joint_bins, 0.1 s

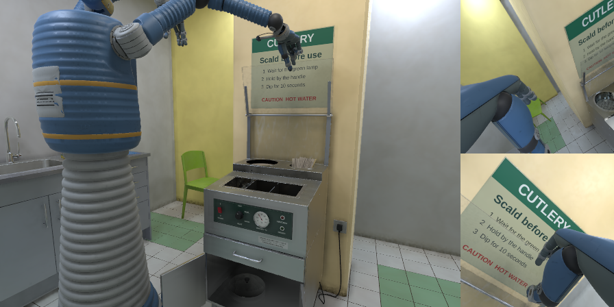R joints 133 11 -57 79 114 -51 -107, 810 -779 1452, 50 -15 -86, 86 -4 51, 37, tips 26 31 198, 31 120 200, 8 70 120, -19 65 106. L joints 148 12 74 82 112 82 -114, 600 -45 1645, 0 0 -100, -100 0 0, 154, tips 26 17 196, 37 -167 198, 7 -168 200, -22 -169 194. Torso joints 609. Camera -804 -1235 1147, 87 48 -15, 48 -88 0

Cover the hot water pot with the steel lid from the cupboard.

121 127 124 125 121 134 136 62 128 128 128 128 128 128 128 128 128 128 128 128 128 128 128 129 128 128 129 255 128 128 128 128 128 128 128 128 128 128 128 128 129
